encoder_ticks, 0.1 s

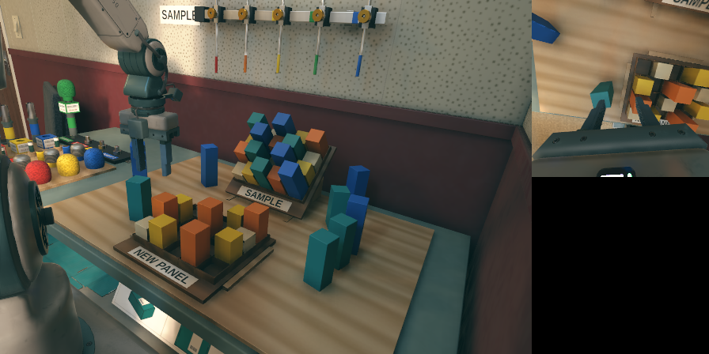R joints -65 25 -40 117 22 44 -2, 433 232 144, 3 0 -100, 25 -97 1, 54. Torso joints 524. Base. Camera 10 -317 408, 79 49 -38, 55 -83 7
1310,2331,1598,3376,2294,2550,2025,54,524,0,0,2048

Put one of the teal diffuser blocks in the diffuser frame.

1296,2355,1627,3350,2304,2564,2038,54,524,0,0,2048
